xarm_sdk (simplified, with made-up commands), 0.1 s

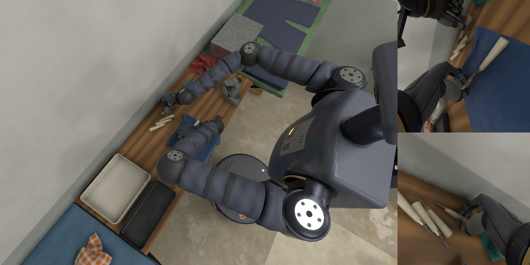R 657 -22 15, 2 7 -100, 97 -22 0, 12, tips 16 36 122, 23 63 124, 6 62 124, -10 41 61, -21 40 55. L 479 98 24, 3 45 -89, -100 5 0, 9, tips 15 -36 124, 23 -60 125, 7 -60 124, -10 -43 56, -22 -42 51. Base. Camera 311 347 876, 14 -35 -92, -85 -52 7
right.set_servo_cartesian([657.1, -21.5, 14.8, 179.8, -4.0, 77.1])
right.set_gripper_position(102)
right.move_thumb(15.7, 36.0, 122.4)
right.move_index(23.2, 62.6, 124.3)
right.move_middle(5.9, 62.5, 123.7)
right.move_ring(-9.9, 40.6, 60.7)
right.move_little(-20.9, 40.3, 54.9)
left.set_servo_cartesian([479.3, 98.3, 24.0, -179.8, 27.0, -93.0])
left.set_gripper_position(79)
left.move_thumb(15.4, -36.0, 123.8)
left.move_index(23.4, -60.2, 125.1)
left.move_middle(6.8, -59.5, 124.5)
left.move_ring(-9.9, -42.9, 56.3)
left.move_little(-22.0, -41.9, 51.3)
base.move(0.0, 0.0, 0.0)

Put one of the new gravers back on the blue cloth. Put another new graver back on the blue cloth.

right.set_servo_cartesian([657.1, -21.6, 15.0, 179.8, -4.0, 77.1])
right.set_gripper_position(0)
right.move_thumb(15.7, 39.1, 121.6)
right.move_index(23.0, 61.2, 124.0)
right.move_middle(5.9, 60.6, 123.2)
right.move_ring(-9.9, 41.5, 57.7)
right.move_little(-20.9, 40.4, 52.9)
left.set_servo_cartesian([479.3, 98.4, 23.9, -179.8, 26.9, -93.0])
left.set_gripper_position(59)
left.move_thumb(15.4, -37.0, 123.8)
left.move_index(23.4, -59.3, 125.1)
left.move_middle(5.6, -59.6, 124.5)
left.move_ring(-9.9, -42.5, 56.9)
left.move_little(-21.1, -41.0, 51.3)
